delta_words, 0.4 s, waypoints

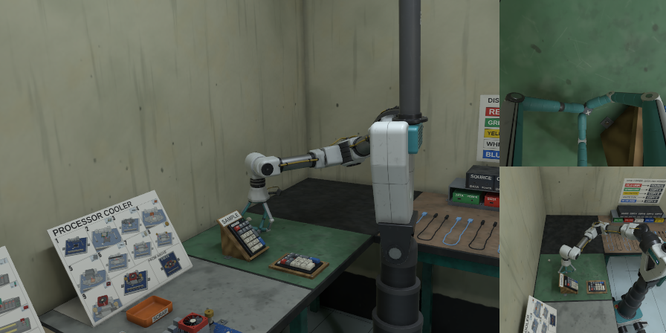R 1 708 1721, 0 100 1, -43 0 -90, 10, tips 0 -4 167, 13 6 168, -13 6 168. Base. Camera 724, -1 24 97, 100 6 0

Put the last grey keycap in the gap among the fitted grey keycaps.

R right 84 up 8 near 137 cw 12 close 10t500499500i496500499m504500499 B500500500
